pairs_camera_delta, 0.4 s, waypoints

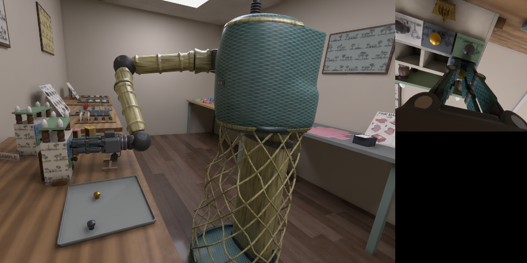R -447 54 762, -91 6 -41, 41 25 -87, 15. Base. Camera 394, 6 -97 -25

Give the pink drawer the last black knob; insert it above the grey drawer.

position x=-4 y=+0 z=-2 rotation rx=+0.2 ry=-0.1 rz=-0.1 grip=+19 | base forward=+0 left=+0 turn_left=+0.0
